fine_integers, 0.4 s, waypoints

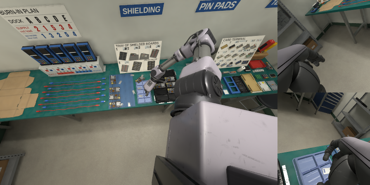R 172 -444 75, -2 0 -100, 53 85 -1, 30, tips 16 15 108, 24 77 110, 5 44 74, -11 40 66, -27 38 59. L 299 359 194, 0 0 -100, -100 0 0, 96, tips 15 12 123, 26 -105 124, 5 -106 125, -16 -106 122, -40 -102 103. Base. Head -76 66. Camera 175 -58 900, 10 -40 -91, -97 -24 0
17182,-44430,7478,-8680,-29989,77,2992,1552,1543,10814,2366,7698,10967,500,4371,7406,-1131,4015,6590,-2706,3768,5916,29937,35948,19389,22225,-22203,2,9600,1503,1202,12308,2592,-10545,12443,500,-10621,12529,-1612,-10634,12168,-3972,-10203,10318,0,0,0,-13261,11485

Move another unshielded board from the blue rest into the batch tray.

23393,-43366,7202,-14973,-27542,55,3005,1524,1477,10891,2374,7685,10965,500,4377,7347,-1133,4014,6600,-2743,3789,5802,29927,35952,19386,22219,-22202,3,9600,1500,1198,12309,2592,-10543,12444,500,-10620,12530,-1612,-10634,12168,-3972,-10202,10318,-4,-15,-3,-13121,11483
